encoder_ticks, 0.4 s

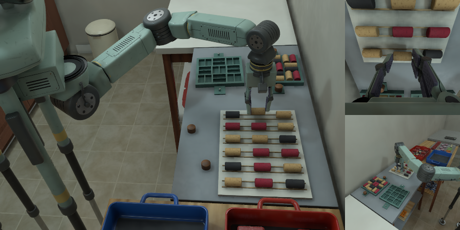R joints -34 102 83 88 79 97 55, 768 -109 57, 0 0 -100, -93 36 0, 44. Torso joints 618. Base. Camera 372 -874 795, 12 74 -66, 96 -25 -11
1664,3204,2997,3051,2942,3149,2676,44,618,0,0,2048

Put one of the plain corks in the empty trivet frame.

1576,3229,2957,3054,2917,3186,2744,40,618,0,0,2048
